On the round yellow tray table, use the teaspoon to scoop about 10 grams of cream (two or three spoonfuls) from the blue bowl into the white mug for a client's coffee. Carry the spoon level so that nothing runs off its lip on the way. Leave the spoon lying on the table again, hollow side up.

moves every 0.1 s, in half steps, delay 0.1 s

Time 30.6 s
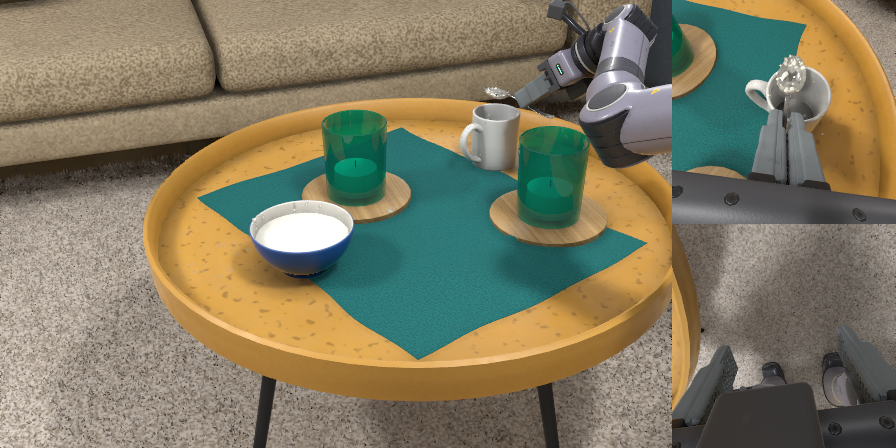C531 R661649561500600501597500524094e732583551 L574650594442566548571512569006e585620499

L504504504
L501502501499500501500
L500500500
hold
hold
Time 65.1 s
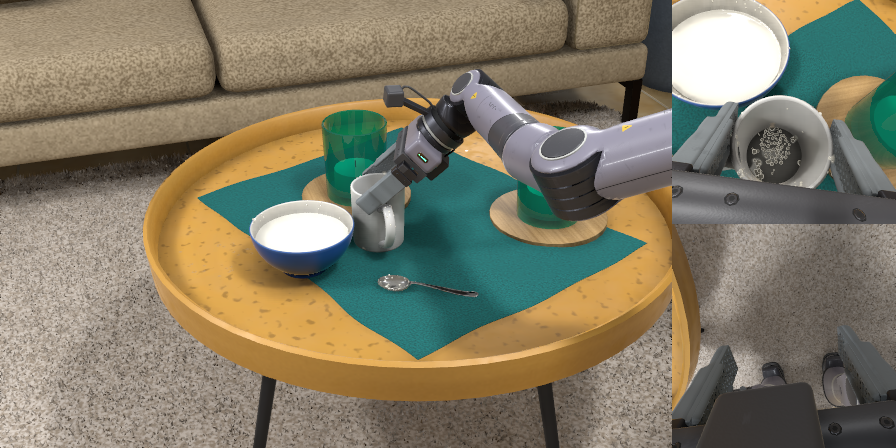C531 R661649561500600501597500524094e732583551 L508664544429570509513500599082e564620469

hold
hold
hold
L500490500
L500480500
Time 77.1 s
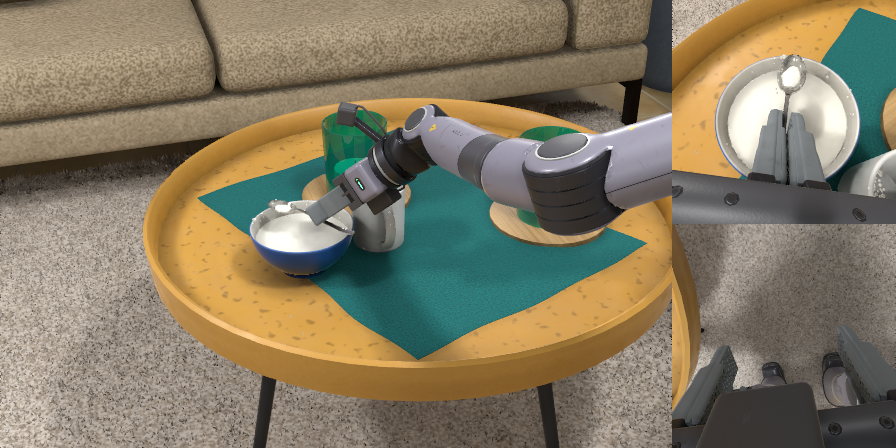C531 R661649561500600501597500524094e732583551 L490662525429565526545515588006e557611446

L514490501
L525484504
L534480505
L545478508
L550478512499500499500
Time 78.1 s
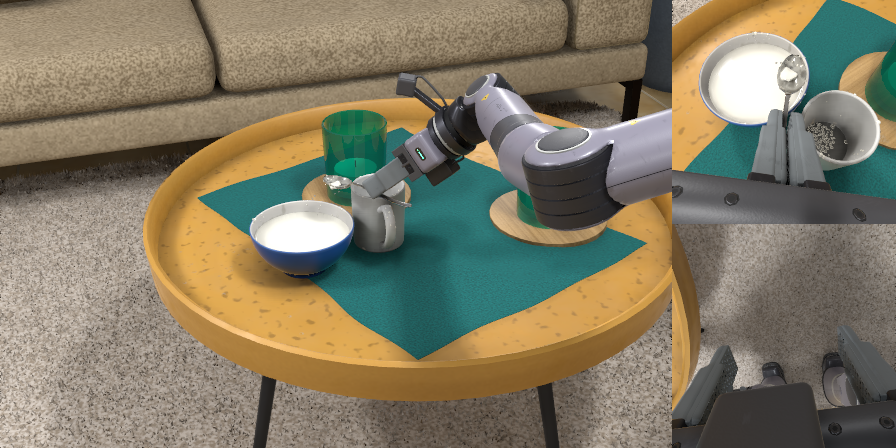C531 R661649561500600501597500524094e732583551 L511654530429566525546515588006e556609444

L552500523
L544500523501500499500
L536500519
L528502513
L519500510
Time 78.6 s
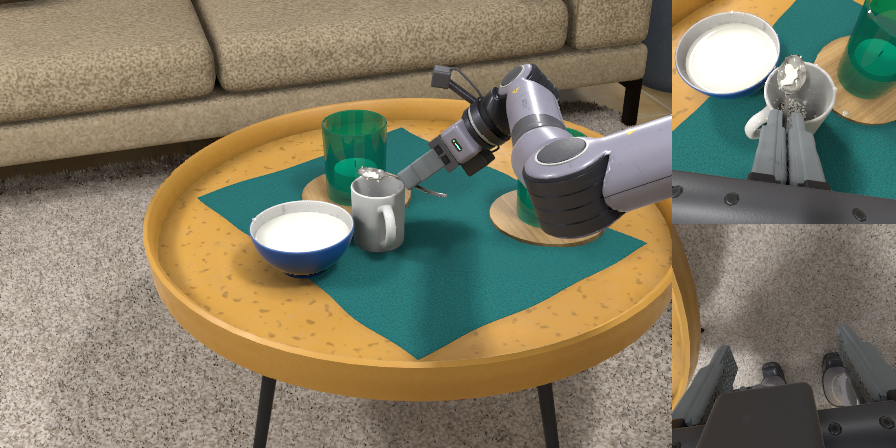C531 R661649561500600501597500524094e732583551 L523654535431567526546513588006e558614448

L511500506499500501500
L505502503498500504500
L501502501
hold
hold
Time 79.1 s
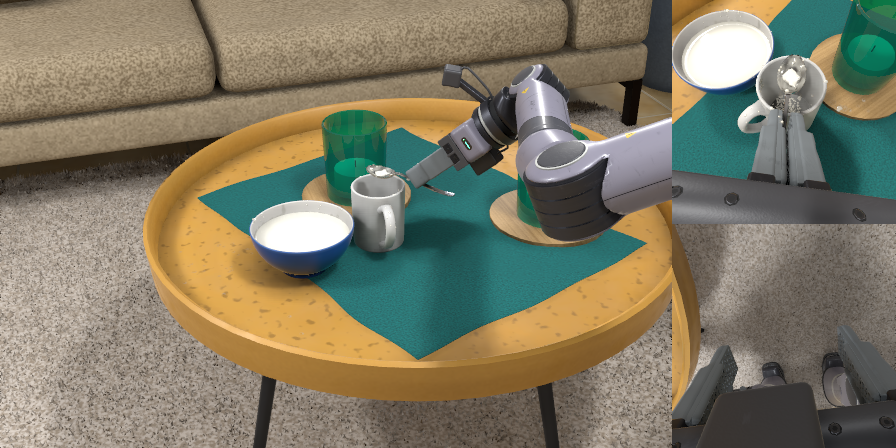C531 R661649561500600501597500524094e732583551 L525654537429566526546515588006e558615450

hold
hold
hold
hold
hold
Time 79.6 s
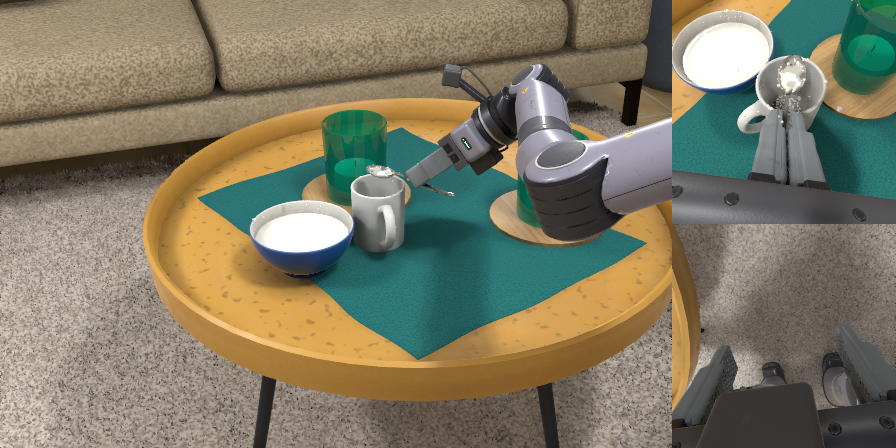C531 R661649561500600501597500524094e732583551 L525654537429566526546515588006e558616450

hold
hold
hold
hold
hold
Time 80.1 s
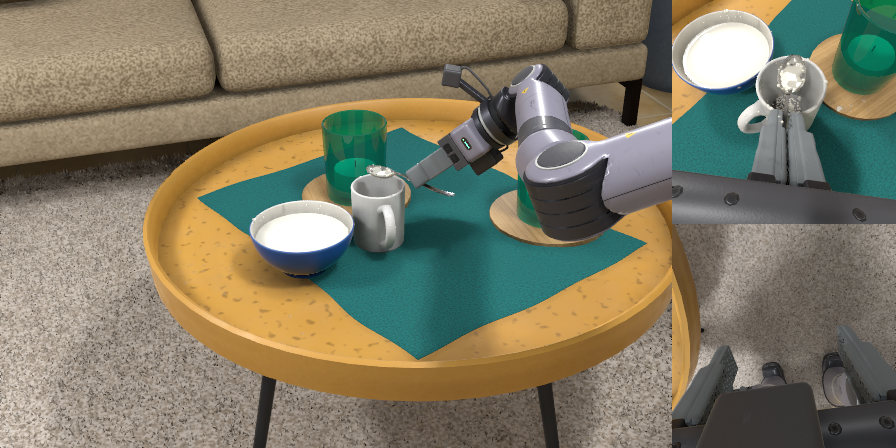C531 R661649561500600501597500524094e732583551 L525654537429566526546515588006e558616450

hold
hold
hold
hold
hold
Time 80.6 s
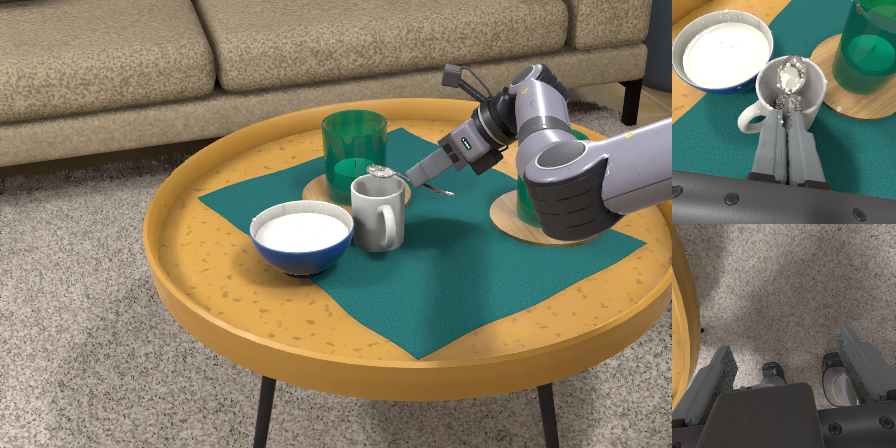C531 R661649561500600501597500524094e732583551 L525654537429566526546515588006e558616450

hold
hold
hold
hold
hold
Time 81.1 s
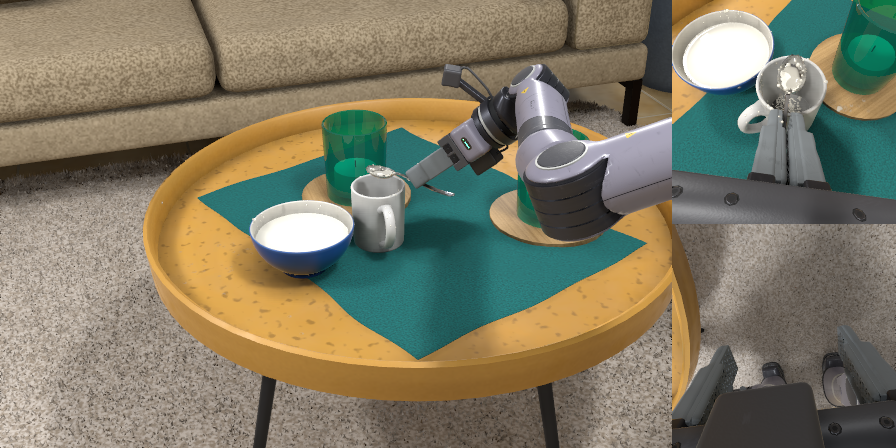C531 R661649561500600501597500524094e732583551 L525654537429566526546515588006e558616450

L500500500499500493500
L500498500501500486500
L500494500503500473500
L501494501504498465500
L500494503504498459500
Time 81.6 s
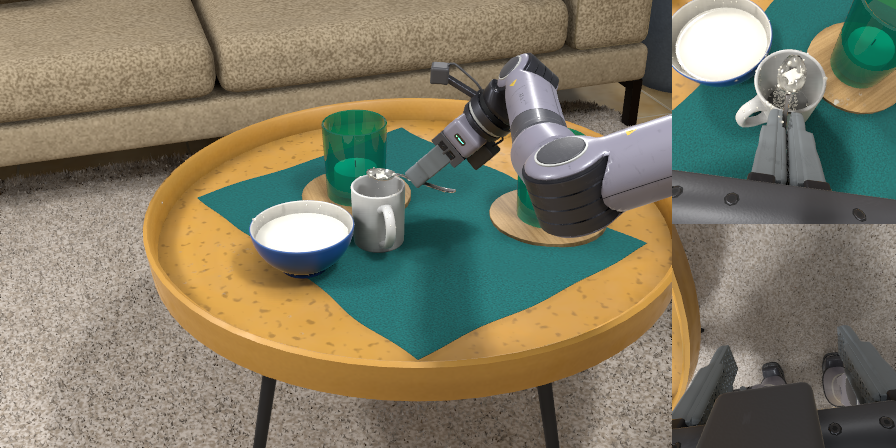C531 R661649561500600501597500524094e732583551 L525654536439575526547508588006e558614450

L500496503504496459500
L499496501504494459500
L500496503504494459500
L497496503504492459500
L496494504502490460500
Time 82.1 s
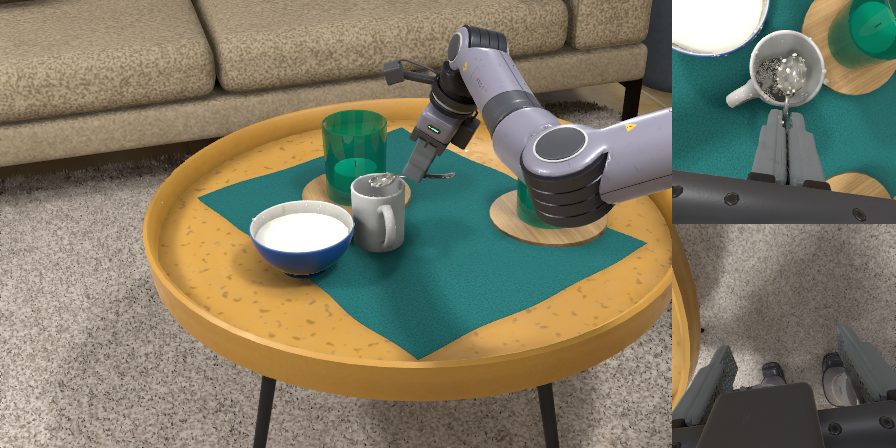C531 R661649561500600501597500524094e732583551 L525653537469591527542488590006e557612452

L496494504502488460500
L496494504501488462500
L494496502499490472500
L497498503500494482500
L499500501501496492500
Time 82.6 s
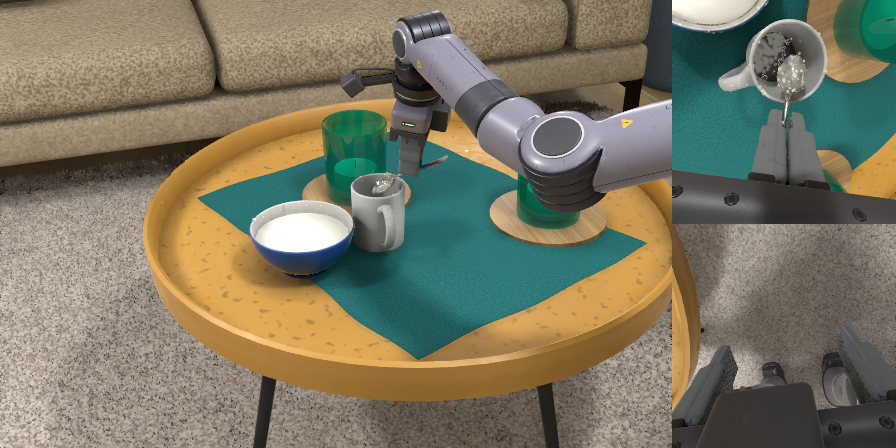C531 R661649561500600501597500524094e732583551 L524651538496597526528476593006e558612460

L500498500500498497500
hold
L500500500
hold
hold
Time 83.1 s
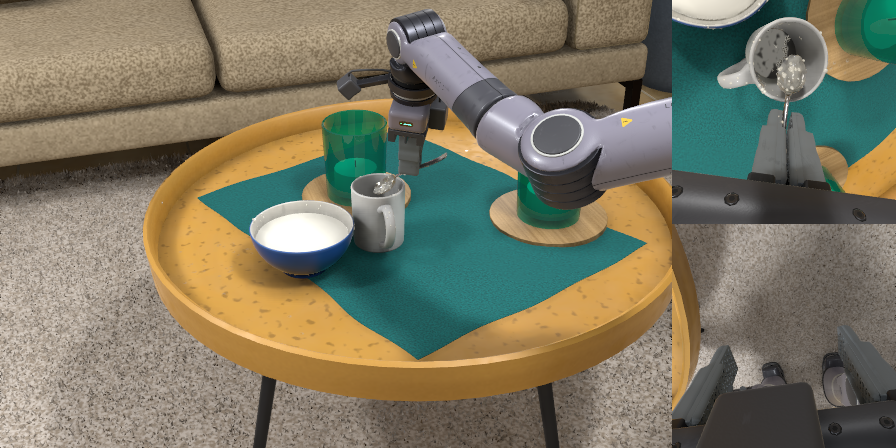C531 R661649561500600501597500524094e732583551 L524651538498597526527476593006e558612461

hold
hold
hold
hold
L500498500498504504500
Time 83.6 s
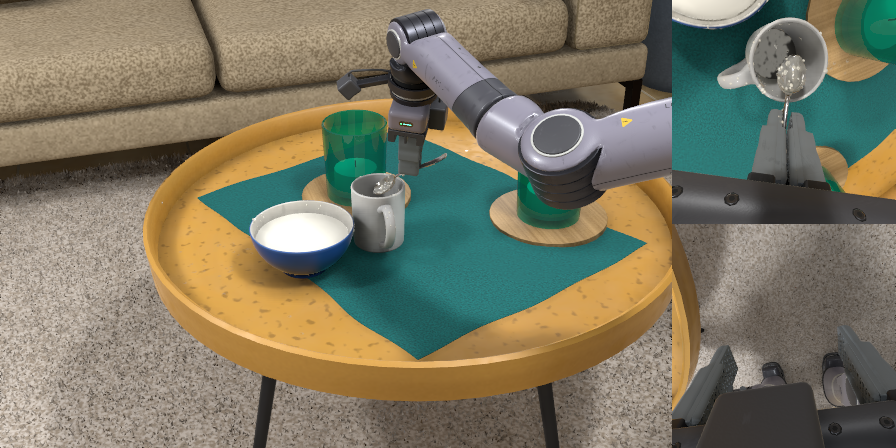C531 R661649561500600501597500524094e732583551 L524651538498597526527476593006e558612462

L501496499497506508500
L503494497493510517500
L503492497490514522500
L502490496487516528500
L498490494487516528500
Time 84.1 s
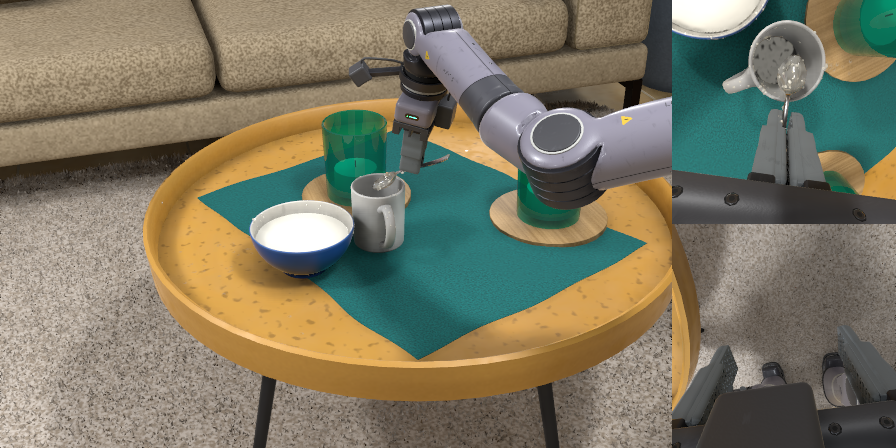C531 R661649561500600501597500524094e732583551 L524650538488597521537485592006e558612461

L485492486487514530500
L469490480487514530500
L455490470485512529500
L448492468486510526500
L456494472490508519500
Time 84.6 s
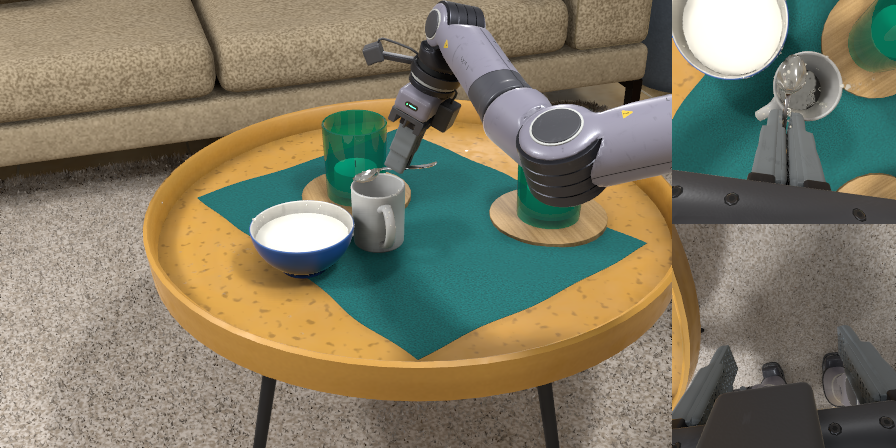C531 R661649561500600501597500524094e732583551 L517648533464593512549508587006e557609458

L471496483493506514500
L486498491
hold
L500500500
hold
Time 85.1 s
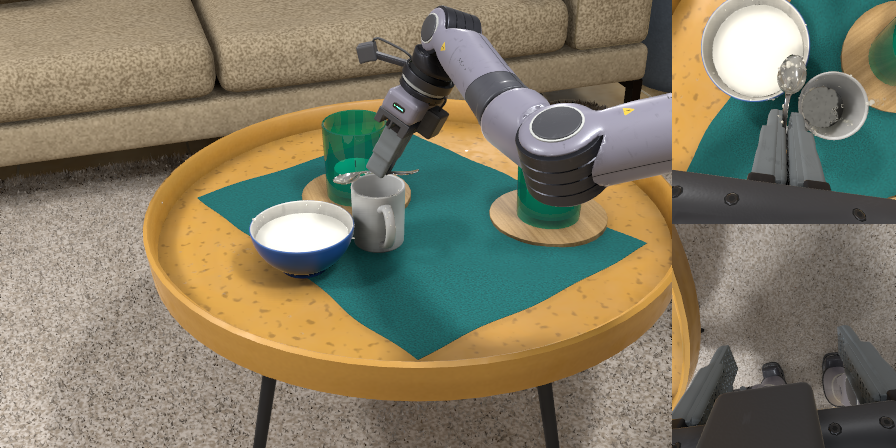C531 R661649561500600501597500524094e732583551 L512647529457590510551515585006e556608455

L499500501
L490504498
L476510494501500501500
L452522491503500503500
L433532487502500506500
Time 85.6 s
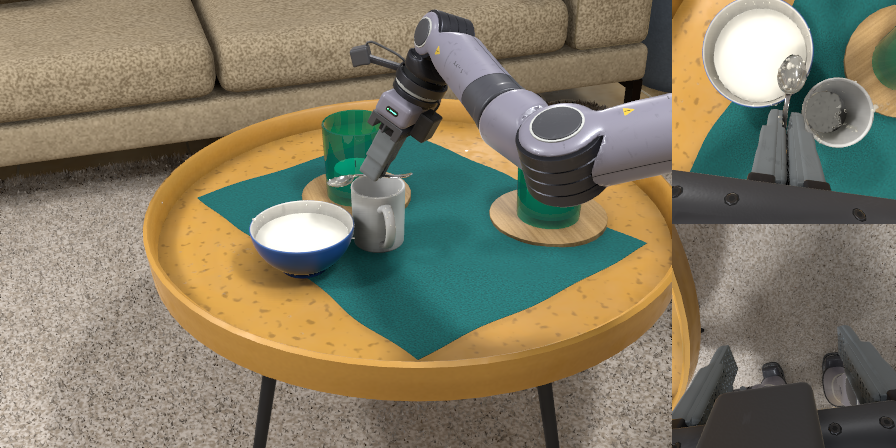C531 R661649561500600501597500524094e732583551 L509649529457590510551515585006e556608456

L423540485502500506500
L421542487
L435544490
L457548493
L478548496
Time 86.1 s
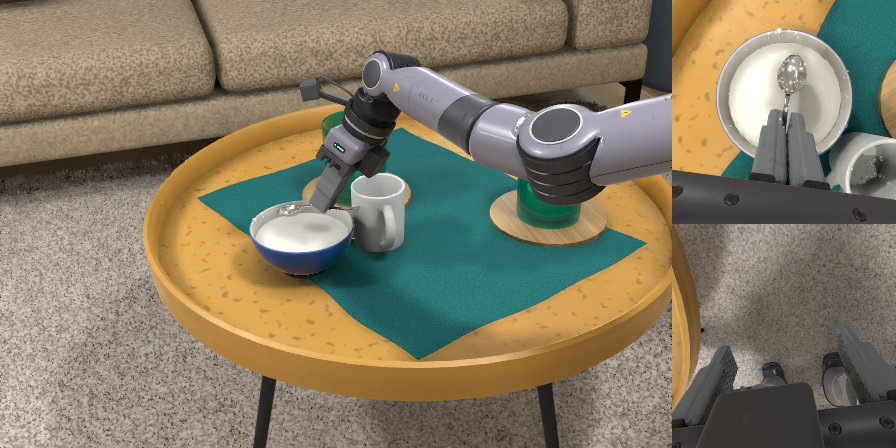C531 R661649561500600501597500524094e733583551 L491659526455588512551515585006e558610460

L492544497499500499500
L499532499
L500522500499500499500
L500512500
hold
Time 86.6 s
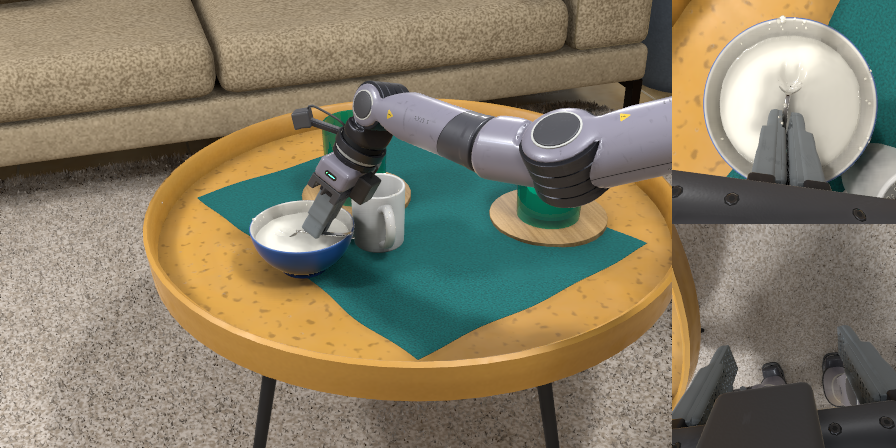C531 R661649561500600501597500524094e732583551 L489668526455589511551515585006e559613464

hold
hold
hold
L499486499510500518500
L500474497519500537500
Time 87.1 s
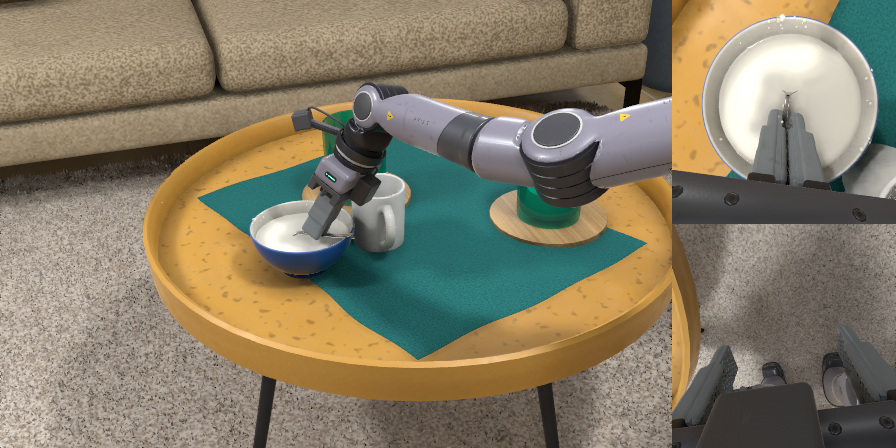C531 R661649561500600501597500524094e732583551 L489668526455588511550515585006e560613465

L504470496524500543500
L506474500522500537500
L504480502517502528500
L503488503509502516500
L501496501505500506500
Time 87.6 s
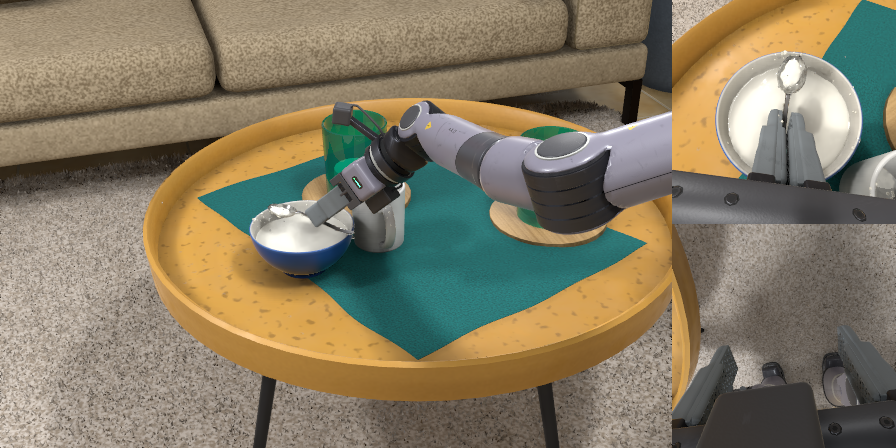C531 R661649561500600501597500524094e732583551 L490662525430567525546515587006e557611447

hold
hold
hold
hold
hold
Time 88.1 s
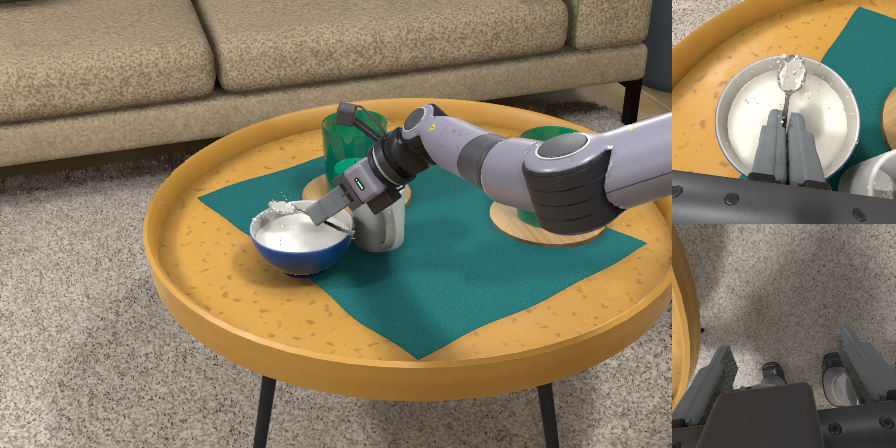C531 R661649561500600501597500524094e732583551 L490662525429565526546514588006e557611446

hold
hold
hold
hold
hold
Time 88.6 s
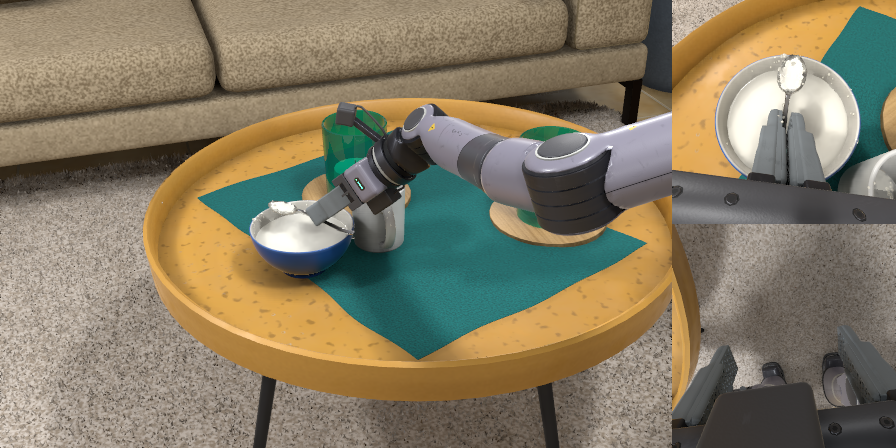C531 R661649561500600501597500524094e732583551 L490662525429566526546514588006e557611446

hold
L500500500499500501500
L500500500500500503500
L503498500
L508494501
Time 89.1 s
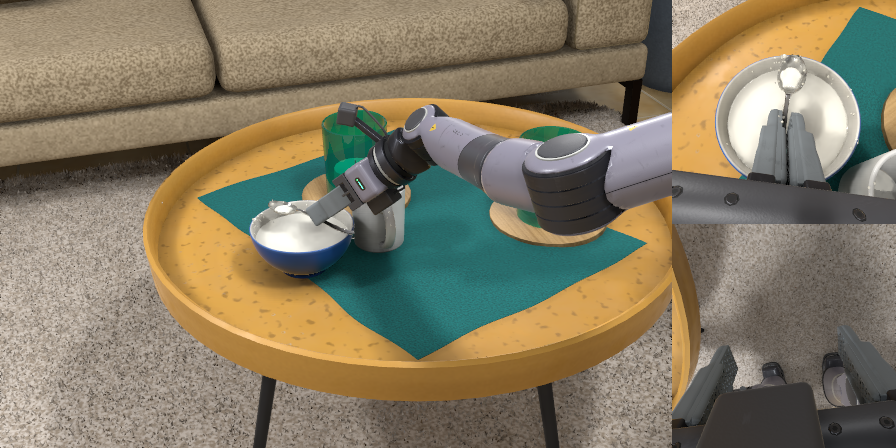C531 R661649561500600501597500524094e732583551 L490662525428565526545515588006e557611446

L514490501499500501500
L518488503
L524486503
L528484505
L535482506499500499500
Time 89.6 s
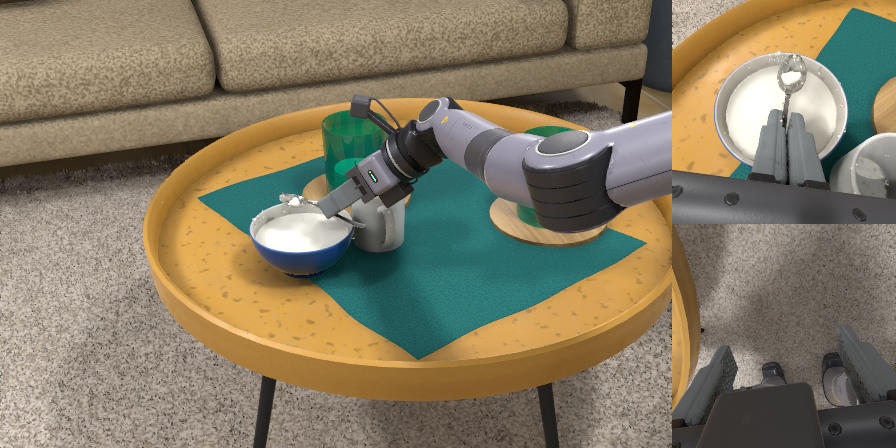C531 R661649561500600501597500524094e732583551 L495659526428564526545516588006e556610445

L540482510500500497500
L545484511
L545488511
L546492513499500499500
L549494516500500497500
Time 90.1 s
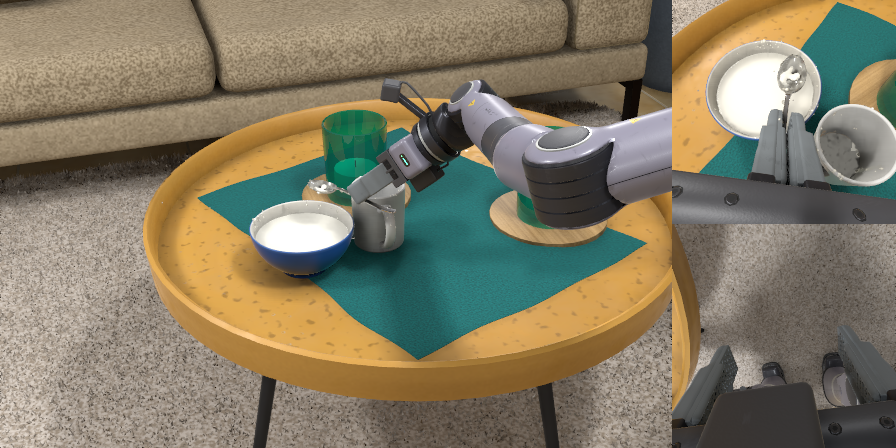C531 R661649561500600501597500524094e732583551 L504655528429565526545515588006e556608443

L548496519
L546498518
L544500520500500497500
L540500518
L536502516
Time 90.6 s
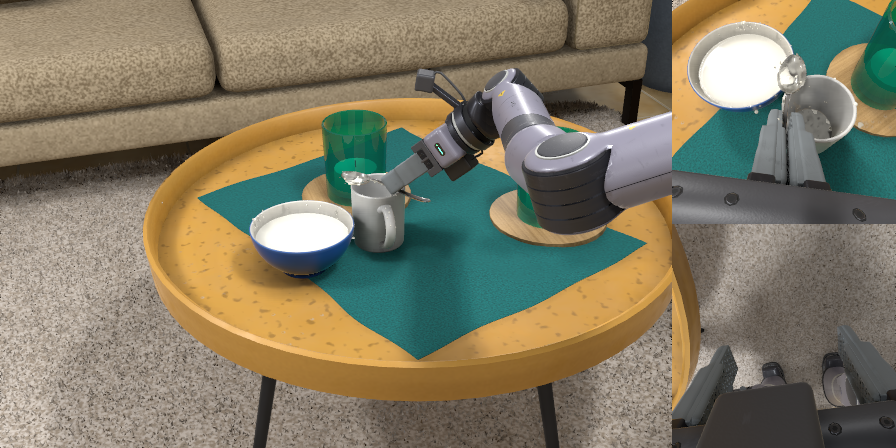C531 R661649561500600501597500524094e732583551 L518654533430567526546514588006e557611446

L532502515
L525502513
L519500513
L515500508
L510500505
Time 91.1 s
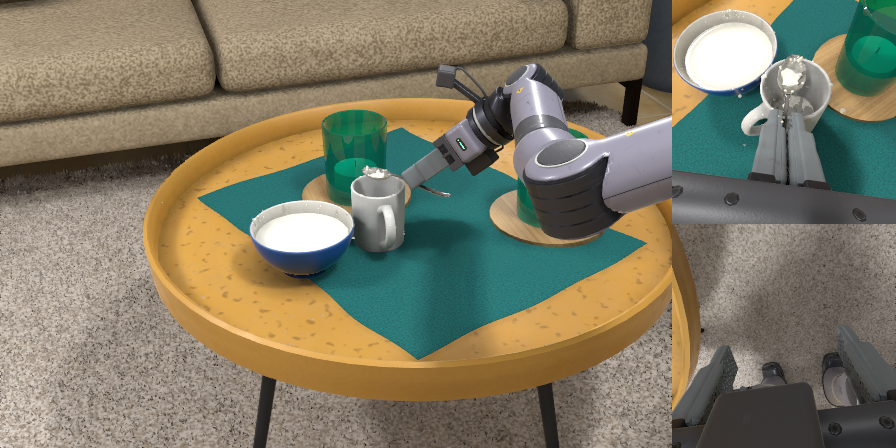C531 R661649561500600501597500524094e732583551 L524654536430567526546514588006e558615450

L504500502500500503500
L501500501
hold
hold
hold
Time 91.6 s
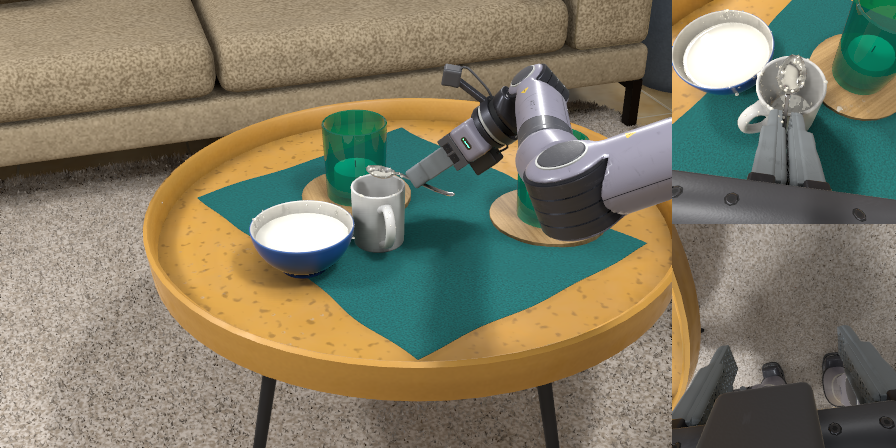C531 R661649561500600501597500524094e732583551 L525654537429566526545515588006e558615450

hold
hold
hold
hold
L500500500500500494500
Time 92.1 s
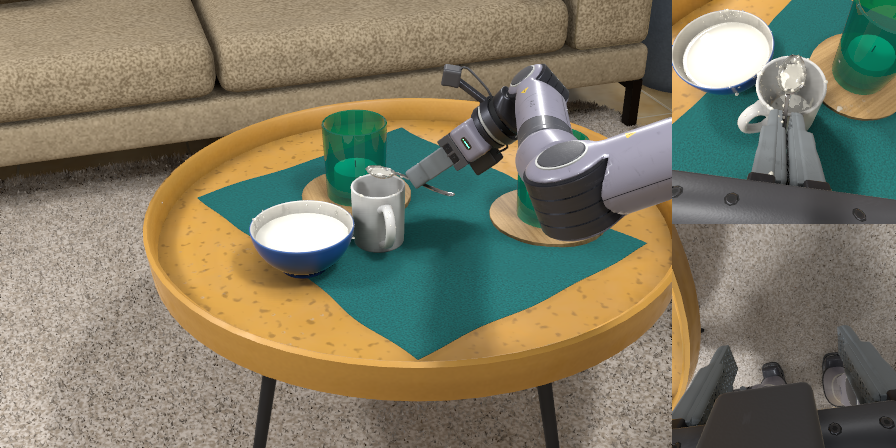C531 R661649561500600501597500524094e732583551 L525654537429566526545514588006e558615450

L500498500501500486500
L500494500503500473500
L501494501504500465500
L501494501504498459500
L500496503504496459500
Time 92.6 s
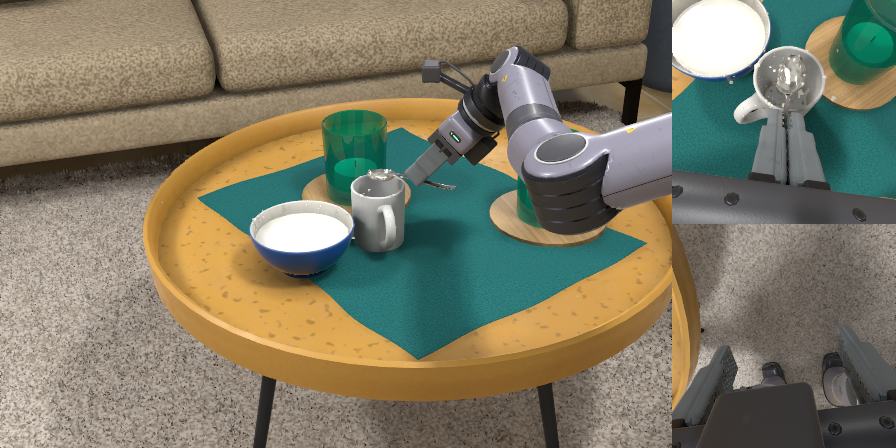C531 R661649561500600501597500524094e732583551 L526654537444579527547504588006e557613450

L497494503504494459500
L498496504504494459500
L498496504503492458500
L497496503501490459500
L494494502501488462500
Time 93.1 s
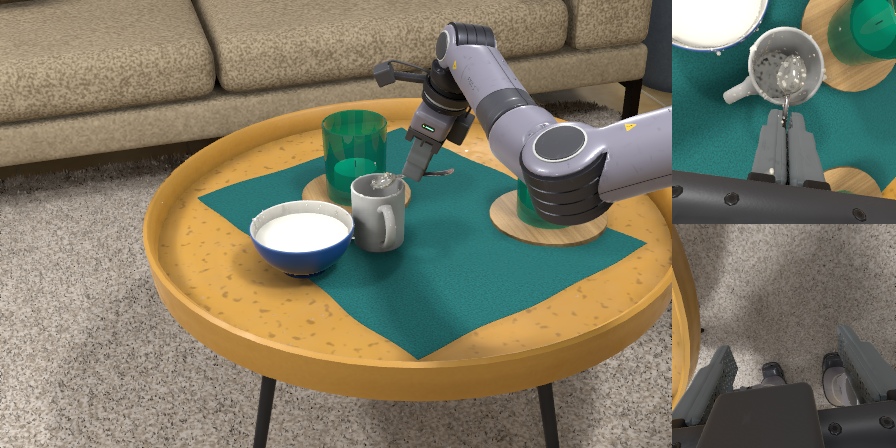C531 R661649561500600501597500524094e732583551 L525653537476593527540485590006e557612453

L496494504502488463500
L496496504500490470500
L497498503500494482500
L499498501499496490500
L499498499500498497500
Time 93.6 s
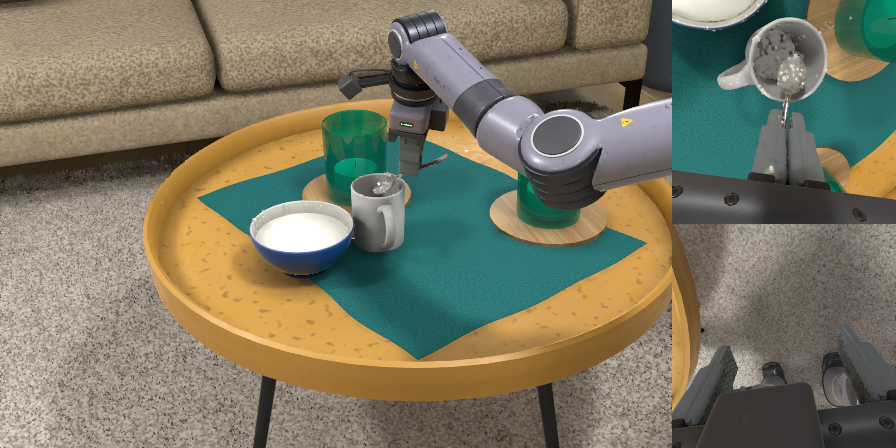C531 R661649561500600501597500524094e732583551 L524652538497597526528476593006e558612461

hold
hold
hold
hold
hold
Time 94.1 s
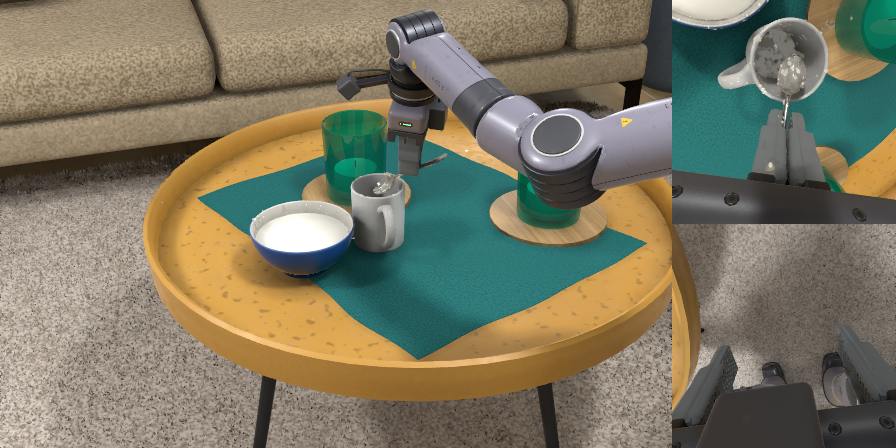C531 R661649561500600501597500524094e732583551 L524651538498597526527475593006e558612461

hold
L500500500498502504500
L501498499497506508500
L504494499493510517500
L504490499489514523500
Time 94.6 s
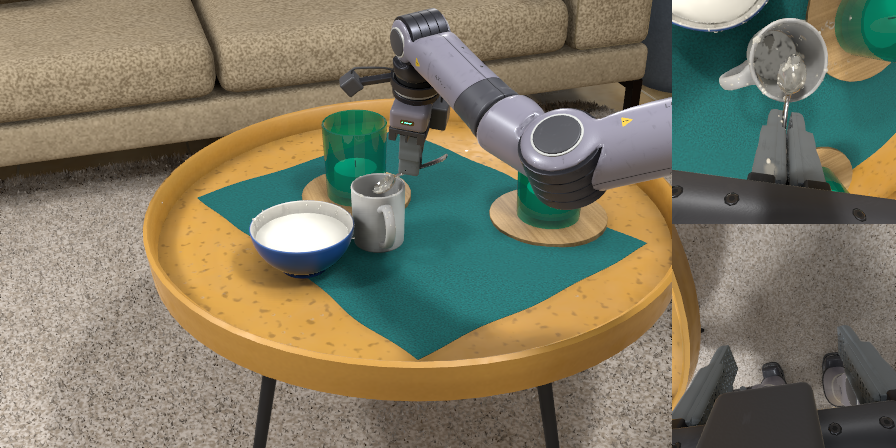C531 R661649561500600501597500524094e732583551 L524651538496597525529477593006e558612461

L503490497487516528500
L498490494487516528500
L484492488488516529500
L469490480487514530500
L454492469485512529500
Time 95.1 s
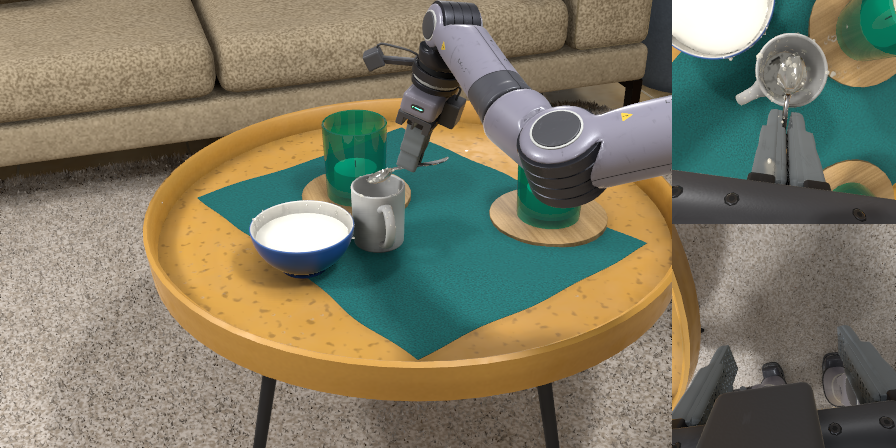C531 R661649561500600501597500524094e732583551 L522649536473595516546498589006e558611460

L448492466486510526500
L456494472490508519500
L471496483493506514500
hold
L496498498500500503500
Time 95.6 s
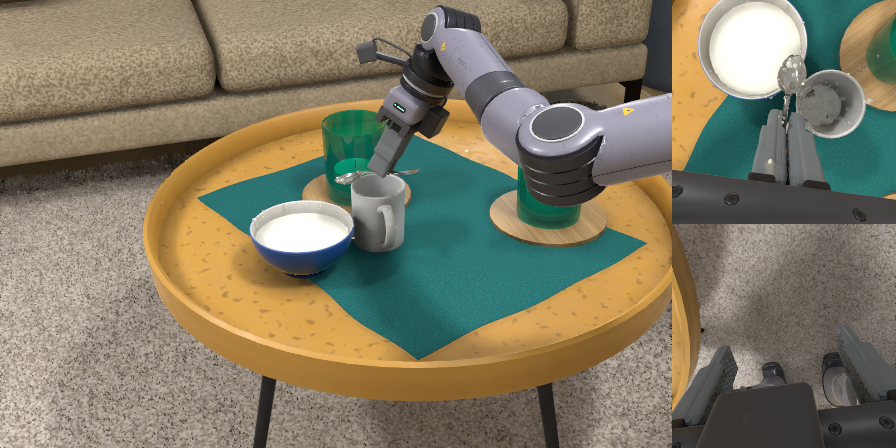C531 R661649561500600501597500524094e732583551 L512647530457590510551515585006e556608456

hold
hold
L490506498
L475512496501500501500
L452522491501500504500
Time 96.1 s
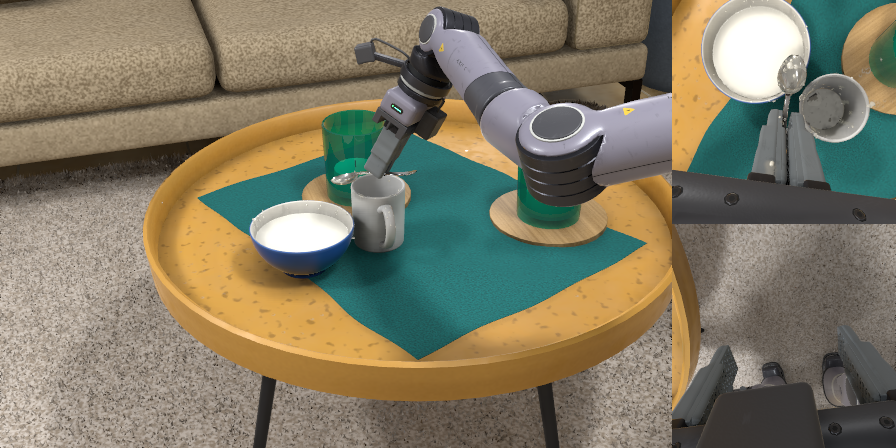C531 R661649561500600501597500524094e732583551 L511648529457590510551515585006e556608455

L434530489501500504500
L423540485501500504500
L423542485504500504500
L436546487
L455548492
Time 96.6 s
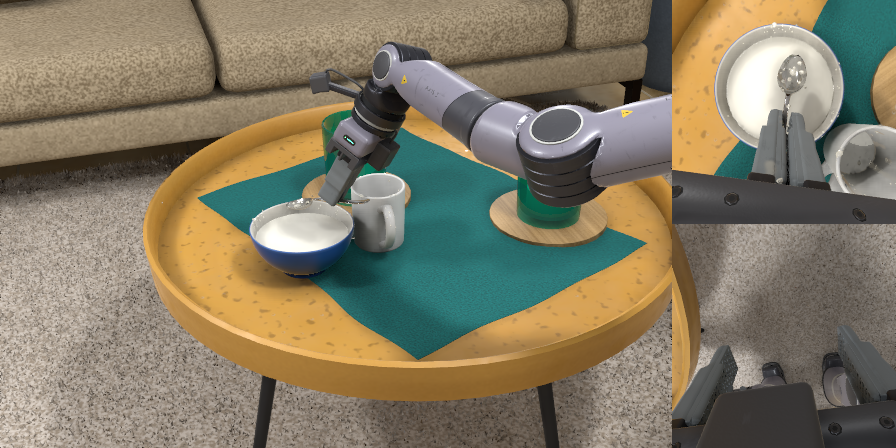C531 R661649561500600501597500524094e732583551 L493657526454588512550515585006e557610458

L476546497497500500500
L492542499
L499532501499500499500
L500524500
L500510500
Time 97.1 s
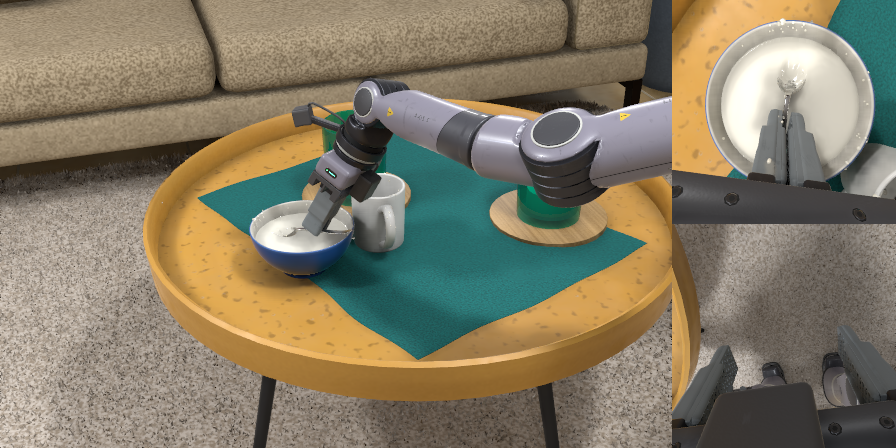C531 R661649561500600501597500524094e732583551 L489668526455589511551515585006e559613464

hold
hold
hold
hold
L499488499510500518500
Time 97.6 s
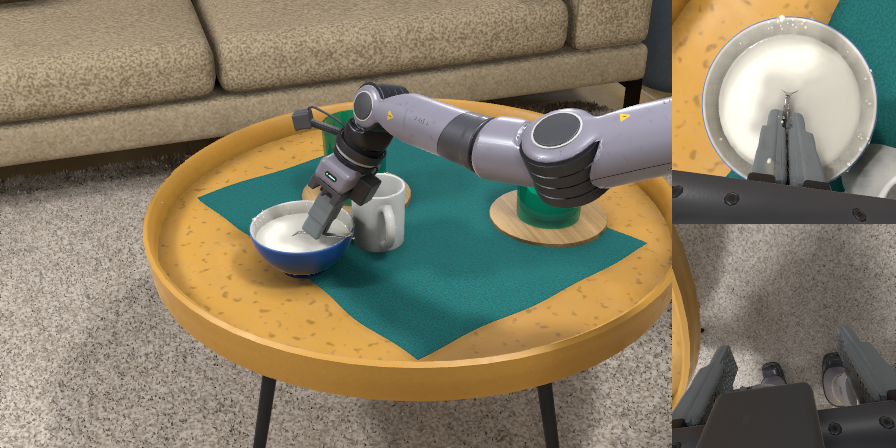C531 R661649561500600501597500524094e732583551 L489668526455589511551515585006e560613464

L500476497519500537500
L504470496524500543500
L506474500522502537500
L504480502517502528500
L503490503509500516500
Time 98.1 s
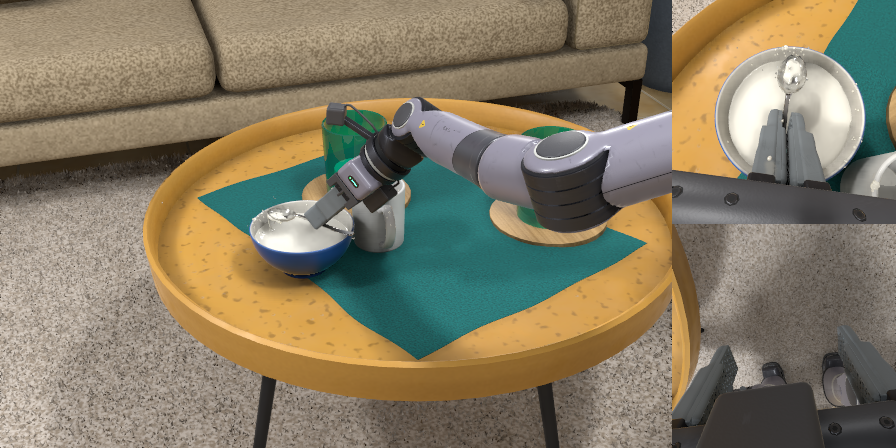C531 R661649561500600501597500524094e732583551 L490663525432569524546515587006e557612449

L501496501504500507500
L501498501501500504500
L506496500
L514492501500500503500
L525484502499500501500
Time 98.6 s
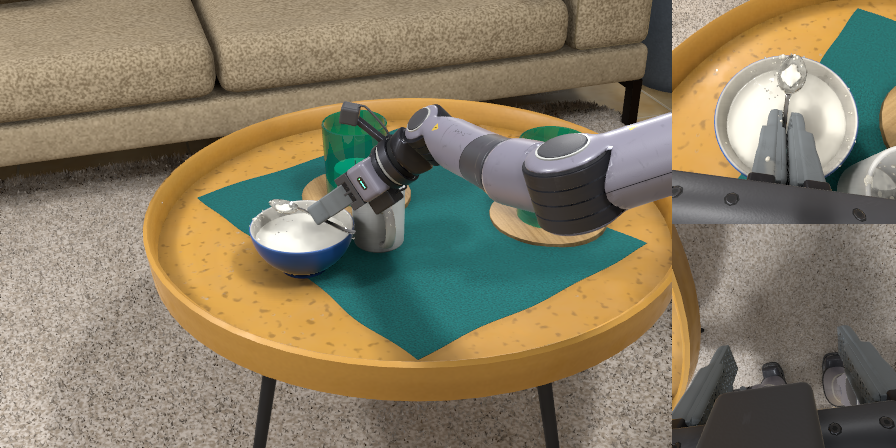C531 R661649561500600501597500524094e732583551 L491661526428564526545515588006e557611446

L538478507
L548476509499500499500
L556478512499500496500
L563480517
L568484520500500494500
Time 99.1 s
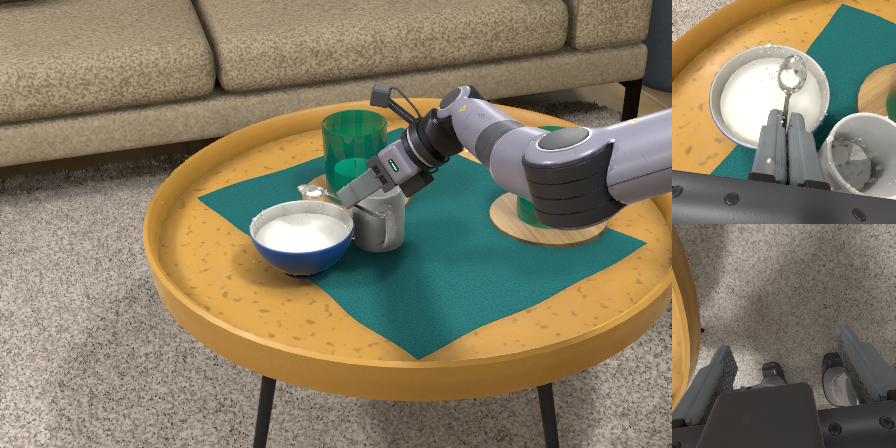C531 R661649561500600501597500524094e732583551 L502656527429565525546516588006e556608444

L569492524
L565496525502500496500
L561500526
L552500523503500497500
L543502521
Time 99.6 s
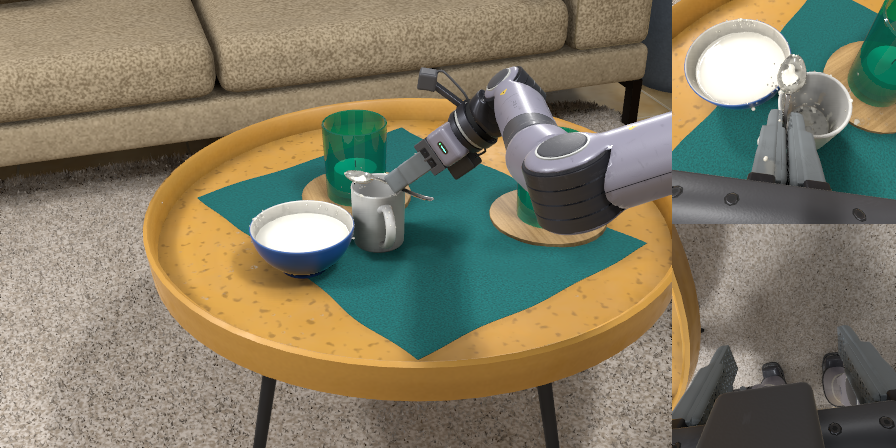C531 R661649561500600501597500524094e732583551 L519654533431567526546514588006e557611446

L530502516
L522502513499500499500
L511498506499500493500
L505498503500500482500
L500496500502498466500
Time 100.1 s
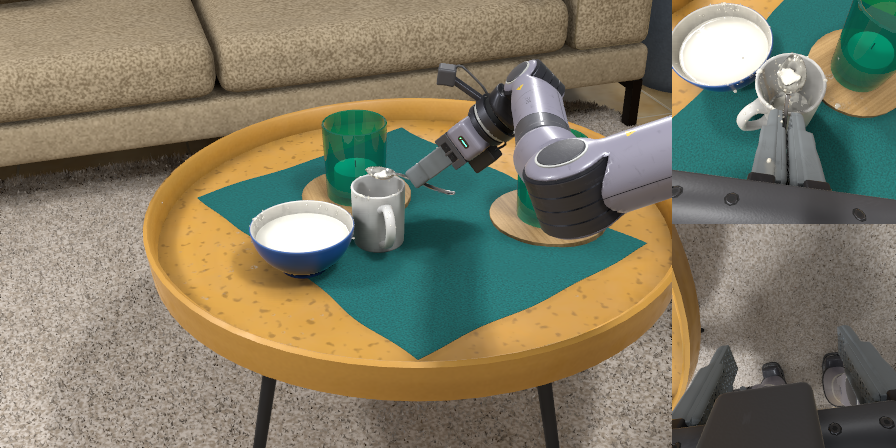C531 R661649561500600501597500524094e732583551 L525654536433570526546511588006e558615450

L500494503504496454500
L497492503504494451500
L497494503504494451500
L498496504504492451500
L497494505504490451500
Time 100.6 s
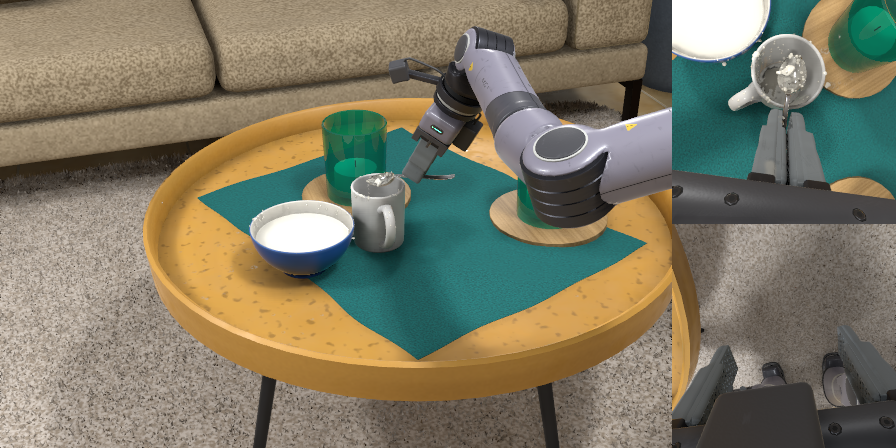C531 R661649561500600501597500524094e732583551 L525653537465590526543490590006e557612451

L496494504503486452500
L496494504501486459500
L497496503499490469500
L499498501500494482500
L499500501501498492500
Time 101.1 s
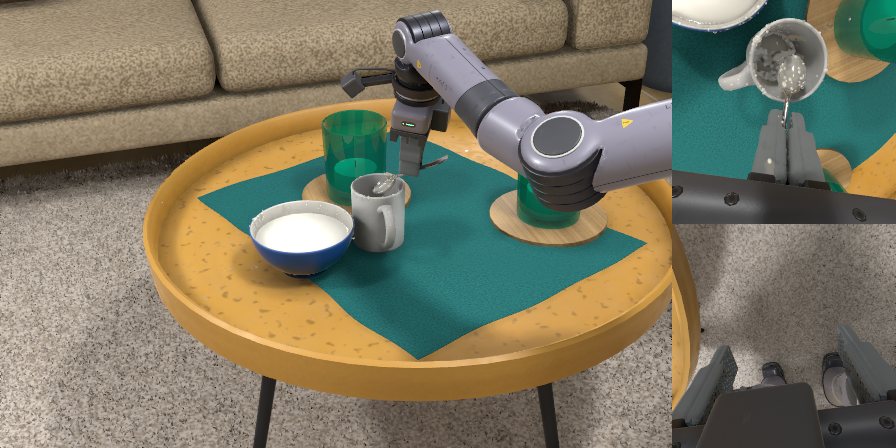C531 R661649561500600501597500524094e732583551 L524651538497597526528476593006e558612460

hold
hold
hold
hold
hold
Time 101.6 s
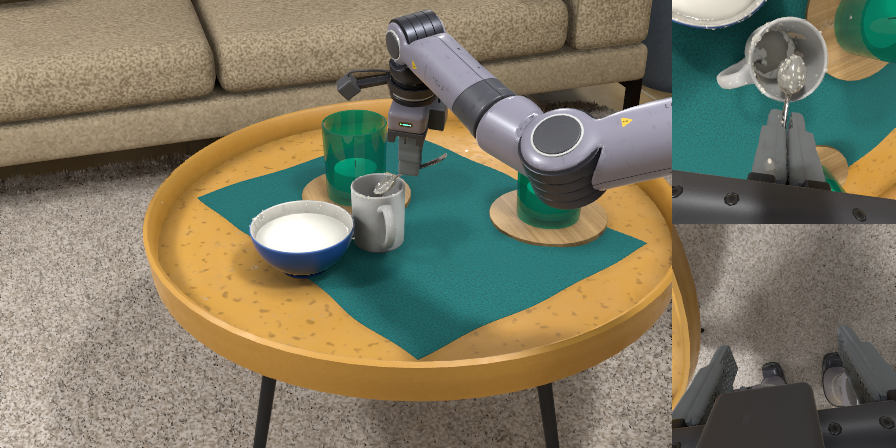C531 R661649561500600501597500524094e732583551 L524652538499597526527475593006e558612462

hold
hold
L500498500498502504500
L501496499495506510500
L503492497493510517500
